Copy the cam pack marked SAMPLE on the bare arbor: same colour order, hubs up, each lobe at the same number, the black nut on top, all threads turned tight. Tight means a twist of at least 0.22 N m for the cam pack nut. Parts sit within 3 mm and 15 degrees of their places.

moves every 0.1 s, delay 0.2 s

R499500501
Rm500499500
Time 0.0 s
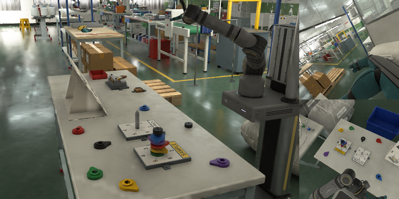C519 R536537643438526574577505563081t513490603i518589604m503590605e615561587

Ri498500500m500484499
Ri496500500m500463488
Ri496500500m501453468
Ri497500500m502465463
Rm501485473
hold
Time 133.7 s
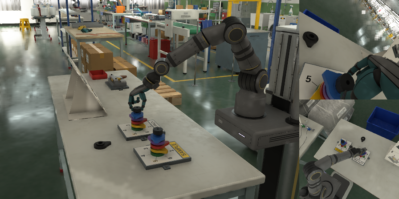C519 R486625561501600497408502538014t505521603i515559605m506537553e580542544

R501497499503568500500t518526491i502472489
R498498494502565500500
R497498493502558500500t510524491
R495498492502546500500
R495498493501529500500t512524492i505476490
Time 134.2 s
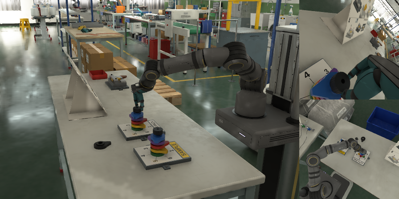C519 R487625562499600499479501598005t501527602i513552604m506538552e573564526

R495498493501515499500
Rt513516495
hold
hold
R496499494500506499500
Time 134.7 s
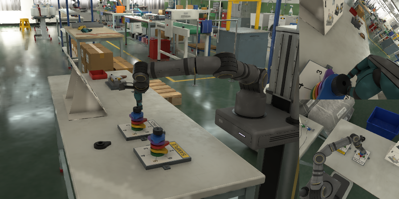C519 R487624562499600500499500600000t499535600i513553605m506538552e568569528

R496499494500514499500
R496500494500525499500
R496500494499533499500
R496500494499535499500
R496500494499532499500
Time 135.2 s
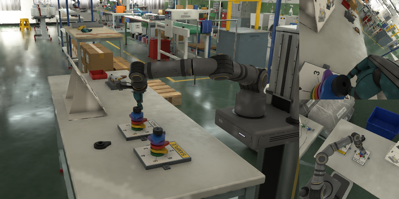C519 R487624562499600500526500597000t497539598i513553605m506538552e562573532

R497500493500521499500
Rt517505499i505475488
hold
hold
R495501495
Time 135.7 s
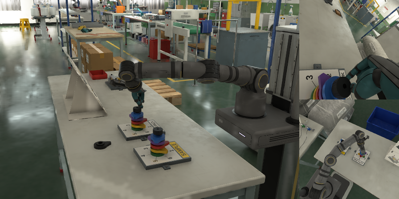C519 R487624562499600500548500588000t500545595i513553605m506538552e555578541

hold
Rt510499502i504478491m500500501
Rt511487506i502492497m500500503
R494501495499493499500t507474509i500509501m499499507
R494501495499483499500t506468509i499515501
R494501495500469500500t509463508i499516500
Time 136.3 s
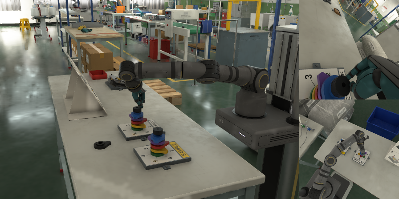C519 R487624562499600500548500588000t500544595i513555605m506538555e555578541

R496505498500453500500t513462506m500500502e540476457
R499507498501441500500t515466503i500503500m500500504
R501503500502434500500t514485501i500499500
R503499501502431500500t504504501
R502500501502431500500t499511501
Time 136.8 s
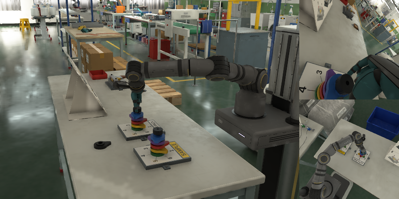C519 R485624560499600498491502600041t514499603i512569605m505537562e569568528

R502502500502430500500
R501502500502430500500
R501502499501432500500
R500501499501436501500
R499498499500439501500e497465581
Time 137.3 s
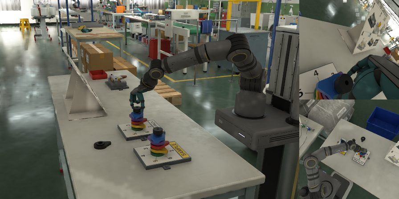C519 R486625561501600499415502552030t513510605i512568605m505537563e580547537

R499496500500442502500
R498494500500443502500
R498494500500441502500
R497495500499438502500
R497496500499439502500e477516538
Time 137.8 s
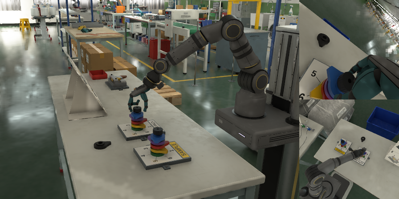C519 R487625561502600500401502484030t513510605i512568605m505537563e578538566

R498497500498445501500e475520527
R499498500498459501500
R500499500498475500500
hold
hold
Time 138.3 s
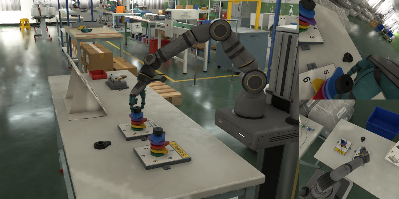C519 R486624560500600500438500421030t513510605i512568605m505537563e570543577

hold
R499500500500500500500
Rt500501500i500496500
Rt500503500i500495500
R500500500500501500500t500503500i500495500
Rt500504500i500495500
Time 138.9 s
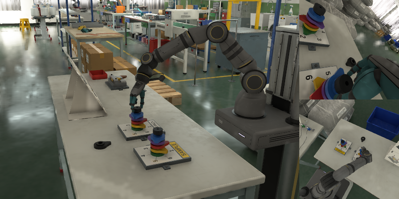C519 R486624561500600500441499419027t513511605i513565605m505537563e569544578

Rt500504500i500495500
R500500500500501500500t500504500i500495500
R500500500500504500500t500504500i501500500
R500500501500512500500t500504500i500501500
R500500501500524500500t500501500i500497500
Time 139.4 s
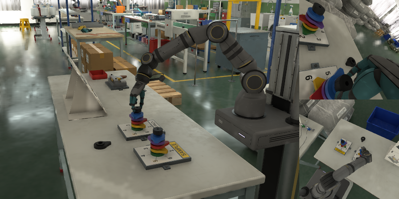C519 R486624560500600499440499420021t513516605i513561605m505537563e570544577

R500500500500541500500t501511498i501485497m500500498
R500500500500555499500t502522494i503476493m500500497
R501500500501560499500t503528491i504473490
R501500501500559500500m500500497
R500500501500555501500t509527491i501472489
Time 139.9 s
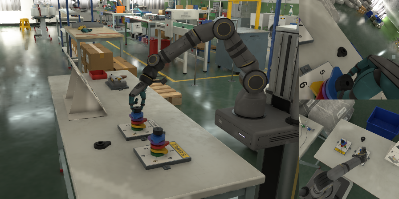C519 R486624561501600500405501469014t507521604i519558606m505537560e576539570

R500500500500550501500t512525491i496472488m500500497
R499498501501541501500t516525491
R500497503501528501500t522525492i501472489m500500497
Rt525525491
hold
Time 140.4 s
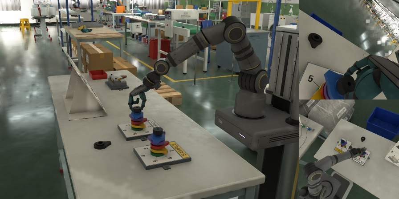C519 R486625559500600498403500524012t498522602i516558605m505537556e580540550

Rt527527490m500500498
hold
R502498504501502499500t520524493i501477491
R502498504501500499500t509509499i500491498m500500501
R502498504501497499500t499500500i500501500
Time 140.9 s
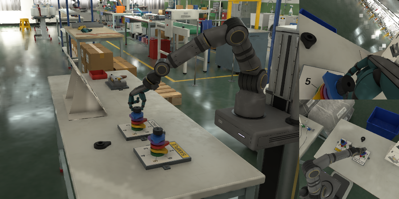C519 R485624560499600499403499526014t499521602i515558605m505537553e581540548

Rt500499500
Rt500498500i499501500
Rt500497500i500500499
Rt501493500i500503500m500500501
Rt507488501i499510499m500499504
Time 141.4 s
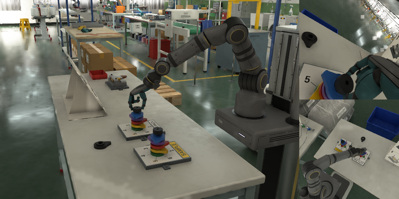C519 R486624561500600499403500523018t498519602i515563606m505537555e581540549

Rt510485501i498517499m500500505
Rt510485502i498515500m500500505
Rt507491501i499507500m500500504
hold
R499498500t503499500
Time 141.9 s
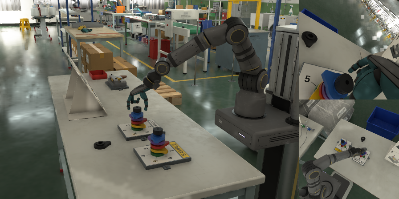C519 R486624561500600500403500523045t510501604i513580605m505537561e581540549

R499494500
R499488500i499500500
R500481501
R502474501498498501500
R505468503493496501500
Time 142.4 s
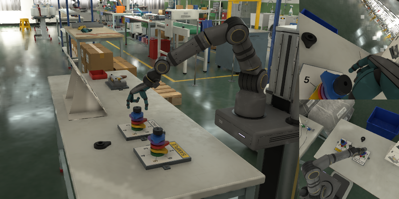C519 R486621560500600500403500523045t512500604i513579605m505536562e582539549

R509466503487493502500
R514469505483491503500
R517473505480490503500
R520477506480490503500
R521479506480490502500
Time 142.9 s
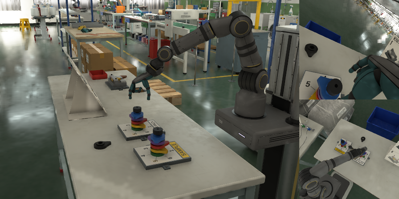C519 R490609561498598481401500513045t512500604i512579605m505536562e589533561

R523481505480489501500
R523482505479489501500
R524482505479489500500
R524483506480490500500
R524482506481491500500
